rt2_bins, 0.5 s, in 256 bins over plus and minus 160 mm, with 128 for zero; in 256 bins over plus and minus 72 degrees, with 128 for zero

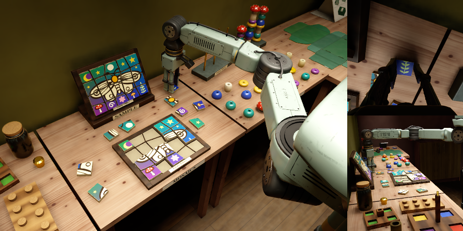R 818 -211 712, 0 0 -100, 23 -97 0, 39. Base. Camera 151 433 1418, 52 -51 -69, -68 -73 3

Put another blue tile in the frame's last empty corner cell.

0 122 132 147 128 128 128 183 128 128 128
